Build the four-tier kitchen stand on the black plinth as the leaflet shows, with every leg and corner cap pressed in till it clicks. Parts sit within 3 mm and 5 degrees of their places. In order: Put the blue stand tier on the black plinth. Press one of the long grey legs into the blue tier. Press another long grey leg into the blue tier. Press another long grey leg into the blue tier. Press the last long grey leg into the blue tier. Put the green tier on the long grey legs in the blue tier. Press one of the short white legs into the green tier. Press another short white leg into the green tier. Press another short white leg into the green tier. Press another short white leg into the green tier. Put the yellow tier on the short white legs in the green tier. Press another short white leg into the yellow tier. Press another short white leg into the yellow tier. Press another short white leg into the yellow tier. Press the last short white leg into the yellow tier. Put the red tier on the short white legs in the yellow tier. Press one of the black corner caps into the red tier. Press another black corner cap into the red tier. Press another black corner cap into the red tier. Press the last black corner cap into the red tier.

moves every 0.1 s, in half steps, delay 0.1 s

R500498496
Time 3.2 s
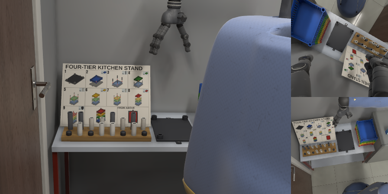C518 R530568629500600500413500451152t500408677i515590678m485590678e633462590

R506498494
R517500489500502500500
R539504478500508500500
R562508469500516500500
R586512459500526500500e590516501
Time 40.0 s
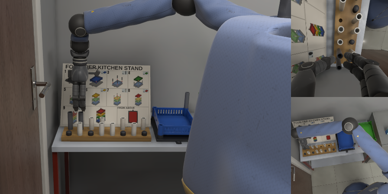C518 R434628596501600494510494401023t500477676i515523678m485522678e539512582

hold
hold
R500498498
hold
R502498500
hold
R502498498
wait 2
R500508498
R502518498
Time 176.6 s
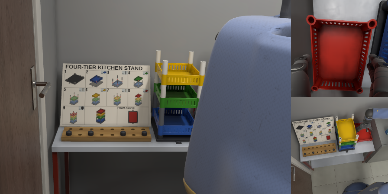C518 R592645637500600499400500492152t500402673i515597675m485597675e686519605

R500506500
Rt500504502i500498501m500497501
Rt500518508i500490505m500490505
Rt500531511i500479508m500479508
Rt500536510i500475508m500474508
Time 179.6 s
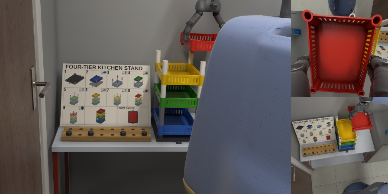C518 R564553626501600501400501490152t500406675i515590677m485590677e665455578

R401498455e429494514
R412502459e437500513
R430510468e449506517
R451516475
R473518485
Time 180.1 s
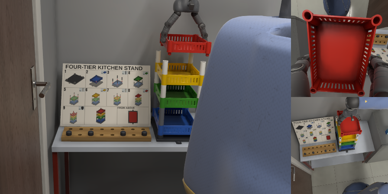C518 R541554617501600501400501490152t500406675i515590677m485590677e646452580

R487516491
R496506494
hold
hold
hold
hold
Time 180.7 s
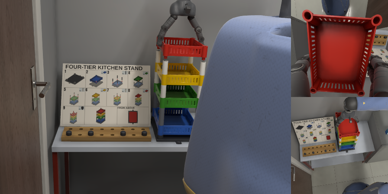C518 R539558615500600500400500490152t500406675i515590677m485590677e644454582

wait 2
R500498498
R500502498
R500506498
R500506498
R500506498
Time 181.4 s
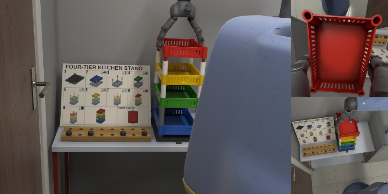C518 R539559616500600500400500490152t500406675i515590677m485590677e644455583

R500506496
R500506496
R500506496
R500506496
R500506496
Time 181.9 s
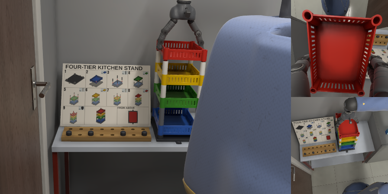C518 R539562616500600500400500490152t500406675i515590677m485590677e644456584

R500506496
R498506498
R500508498
R500506498
hold
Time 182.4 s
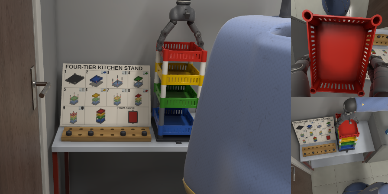C518 R539563616501600501400501490152t500406675i515590677m485590677e643457585

hold
R500502498t500520507i500486505m500484505
R500496498t500499500i500500501m500500501e504500500
Rt500499500i500501500m500501500
Rt500498500i500502500m500502500
Rt500498499i500502499m500502499
R500496496500500500500t500495497i500506497m500506497
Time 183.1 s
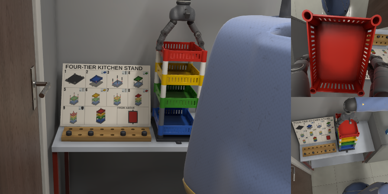C518 R539563616500600500401500490152t500403674i515593676m485593676e643456584

Rt500496497
Rt500499499i500503498m500503498
hold
Rt500502501i500499500m500499500
R500488496e500496504
R500474496e500482504
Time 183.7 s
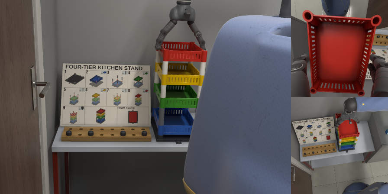C518 R539562616500600500401500490152t500400672i515598674m485598674e644456584

R498458496e500466502
R498448496e500460502
R500446496e500458502
R500450498e500460502
R500454498e498462504
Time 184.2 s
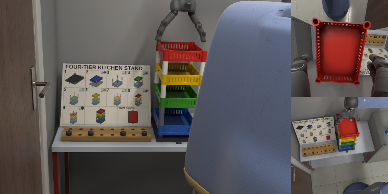C518 R539552616500600500401500490152t500401672i515597674m485597674e644447584

R500456498e498462504
R498456496e500462504
R498464496e498466506
R500478496e498476508
hold
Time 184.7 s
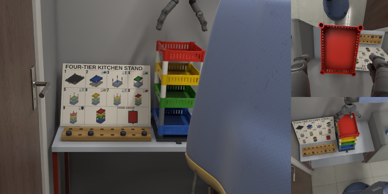C518 R539541616500600500401500490152t500401672i515597674m485597674e644435584

hold
hold
hold
hold
R487496491t500508504i500493504m500493504
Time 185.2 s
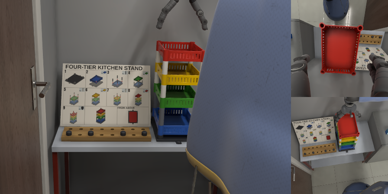C518 R539540616500600500400500490152t500401672i515597674m485597674e644434584

R471496482t500512504i500490504m500490504
R446496469i500490503m500490503
R425498456t500506501i500490501m500490501e440498503
R405498445500500502500t500501500i500487500m500487500e424496500
R392498438t500501500i500487500m500487500e412500499
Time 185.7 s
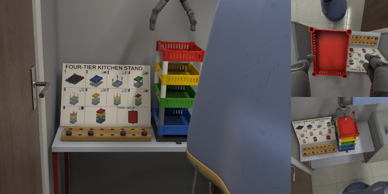C518 R526540609500600500400500490148t500413677i515583678m485583678e634433584

R388512434t500508500i500488500m500488500e406510503
R392530438t500511500i500487500m500488500e406520509
R405558447498500504500t500511500i500487500m500487500e417534519
R423586456t500509500i500487500m500487500e430550530
R448608469500500504500t500509500i500487500m500487500e446564539
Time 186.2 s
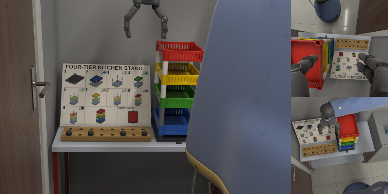C518 R498550594500600500400500490115t500425677i515563678m485563678e609435585

R465620478500500504500t500509500i500487500m500487500e458570544
R475626483500500506500t500510499i500488500m500488500e464574546
R479626485t500510500i500488500m500488500e466576544
R481628485500500504500t500511500i500488500m500488500e462582542
R481628485500500504500t500511500i500488500m500488500e462582538
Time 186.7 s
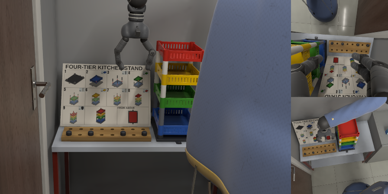C518 R489583589497600500401497490082t500440677i515544678m485544678e595453594

R481628487500500504500t500511500i500488500m500488500e460584534
R483628487t500512500i500488500m500488500e460586530
R483628489500500504500t500512500i500488500m500488500e459588526
R485624491t500512500i500495500m500495500e463588524
R490614493t500512500i500495500m500495500e467584520
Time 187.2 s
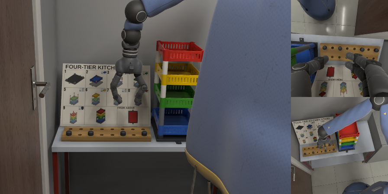C518 R484617586496600499401496490046t500458677i515526678m485527678e582474602

R496600494t500512500m500497500e475576517
R498582496t500512500e481562513
R500564498t500503499i500497499m500497499e484548509
R500540498t500511496i500490497m500489497
R500522498t500502500i500499500m500499500
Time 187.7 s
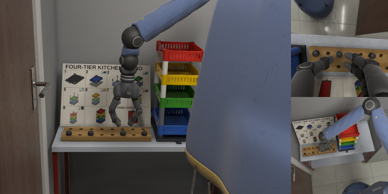C518 R482641585495600499401495490027t500472676i515522677m485522677e575491605

R500508498t500512497i500494498m500494498
R500502498500500502500t500498502i500505502m500505502
Rt500498502
hold
hold
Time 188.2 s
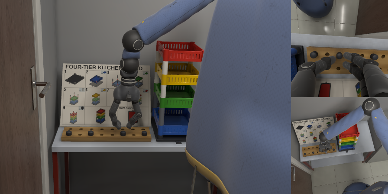C518 R482643585494600499401494490020t500477676i515521678m485520678e575494606

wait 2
R502508498
R502516500
R502524500
R500524500
R500522498
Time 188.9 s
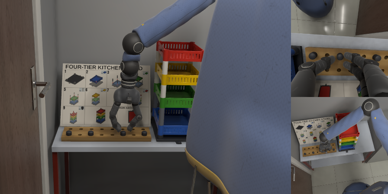C518 R483646586494600499401494490024t500476677i515522678m485522678e574497607

R498516496
R500508496e490506497
R500502498e492502496
Re498506500
R500504498
